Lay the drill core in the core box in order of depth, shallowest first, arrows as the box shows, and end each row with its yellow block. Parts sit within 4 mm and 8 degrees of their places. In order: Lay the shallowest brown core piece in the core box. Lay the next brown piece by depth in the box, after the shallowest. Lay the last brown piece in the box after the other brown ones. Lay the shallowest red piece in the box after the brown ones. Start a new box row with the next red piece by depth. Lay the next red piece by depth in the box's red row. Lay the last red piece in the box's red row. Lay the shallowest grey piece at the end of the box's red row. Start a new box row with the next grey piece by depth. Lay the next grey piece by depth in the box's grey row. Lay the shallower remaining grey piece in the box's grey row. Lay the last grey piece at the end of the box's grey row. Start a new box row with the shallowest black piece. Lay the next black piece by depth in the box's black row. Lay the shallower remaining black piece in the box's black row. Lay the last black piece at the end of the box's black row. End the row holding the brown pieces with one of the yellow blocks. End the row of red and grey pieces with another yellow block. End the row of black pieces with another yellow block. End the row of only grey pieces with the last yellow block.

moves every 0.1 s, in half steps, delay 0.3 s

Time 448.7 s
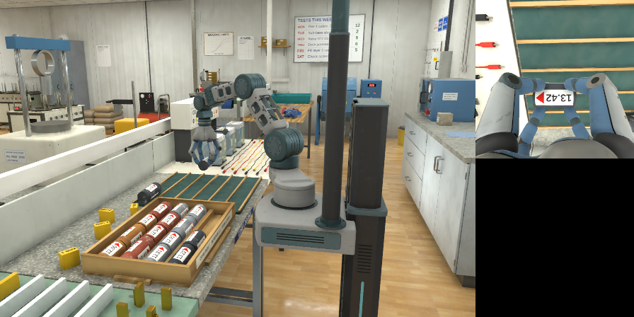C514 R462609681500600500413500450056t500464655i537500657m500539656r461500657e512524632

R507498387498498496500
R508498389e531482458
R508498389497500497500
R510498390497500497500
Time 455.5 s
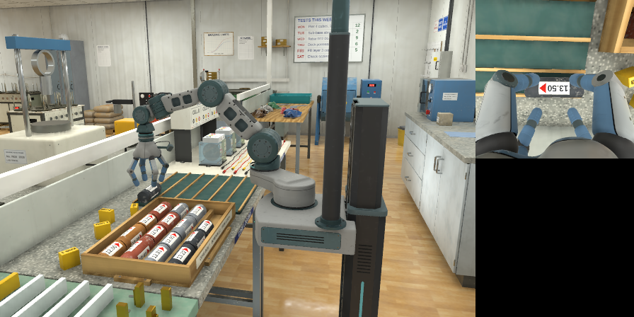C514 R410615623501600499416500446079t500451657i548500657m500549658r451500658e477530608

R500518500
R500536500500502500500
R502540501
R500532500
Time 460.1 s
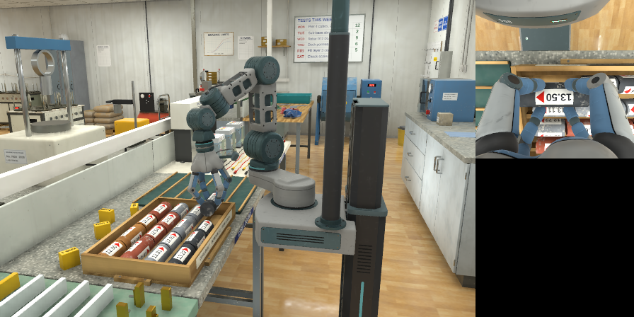C514 R477611556511599498415508449054t500464656i537500656m500537657r462500657e520510595

R498534493498500499500
R497546492
R497546492
R500536494
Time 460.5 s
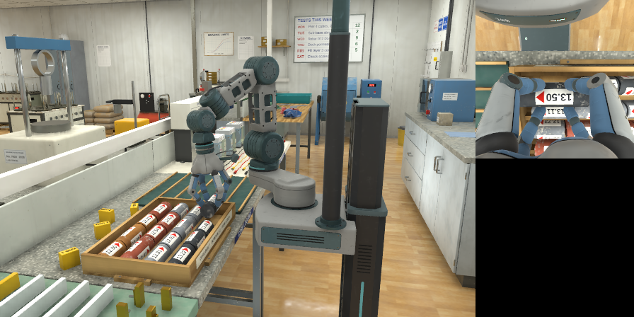C514 R477614556512599497415509448054t500464656i537500656m500537657r462500657e519510594

R500524497
R500510500
hold
hold
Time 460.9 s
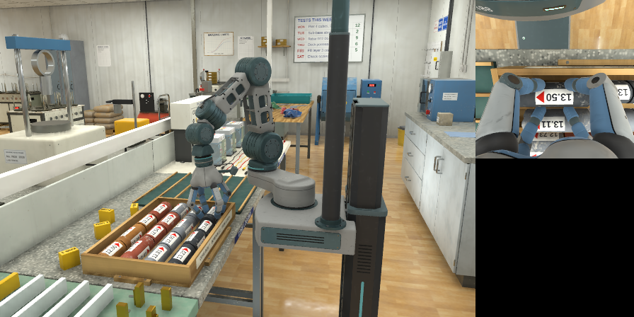C514 R476623554512599497415509448054t500464656i537500656m500537657r462500657e512511590

R502498501t500517494i471500487m499471487r530500487
Rt500506499i490500497m500490497r511500497
R500492500t500499500i501500500m500501500r499500500
R500484500t500497500i503500500m500503500r497500500
R497468500t500495500i505500500m500505500r495500500
R493454502t500490500i510500500m500510500r490500500
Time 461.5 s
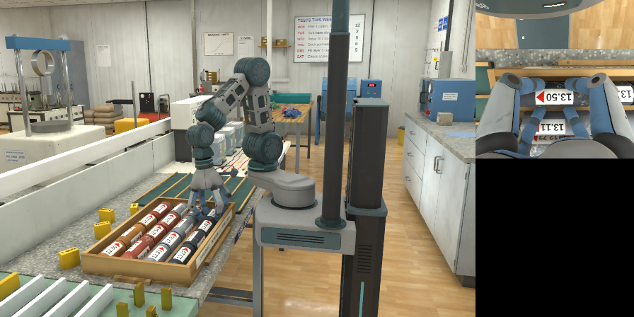C514 R477624554512599497415509448056t500463656i538500657m500538657r462500657e511511589

R493452502t500491501i509500500
R496460502i506500500
R497476500i503500501m500503501
Rt500499501r499500501
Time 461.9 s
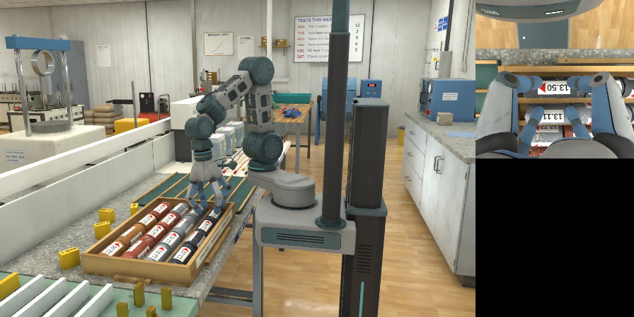C514 R476616555512599497415508448069t500456656i544500657m500544657r455500657e515510591

hold
hold
Rt500473500i490500500m500517500r510500500
Rt500476501
Rt500470498m500517500
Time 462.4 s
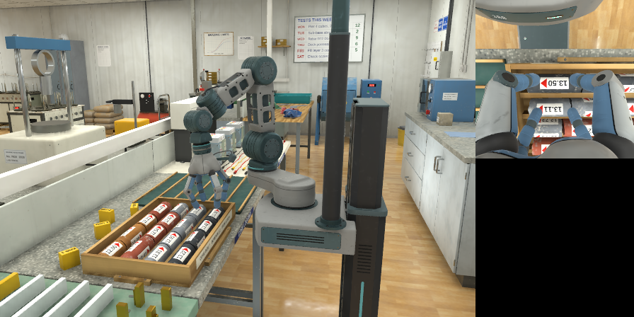C514 R475612555512599497415509448078t500451657i549500657m500549658r451500657e517510593

Rt500471493m500517499
Rt500471491m500517498
Rt500474490m500517497
Rt500481492m500517496
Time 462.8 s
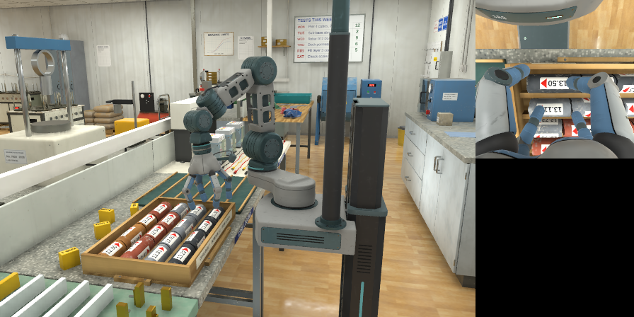C514 R475612555512599497415509448118t500426658i540500657m500564658r460500658e517510593

Rt500486493m500516495
Rt500488493m500516494
Rt500489493m500515494
Rt500491494m500511496
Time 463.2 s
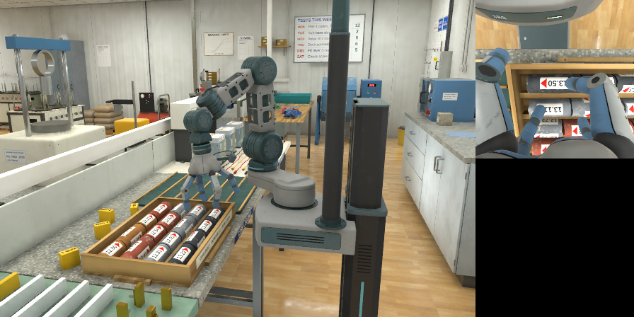C514 R475612555512599497415509448160t500393647i539500657m500583656r461500658e517510593

Rt500492494m500508497
R498498499t500495496m500507498
R485490490502506501500m500506498
R467482480502512501500m500506498
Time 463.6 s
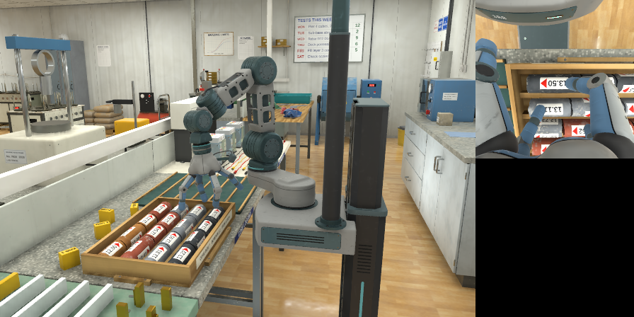C514 R475612555512599497415509448160t500379640i539500657m500600649r461500658e517510593

R446484465502522501500m500506497
R428490452503530503500m500506497
R416496441505534504500m500506497e432514450
R411500438505536504500m500505497e429520447
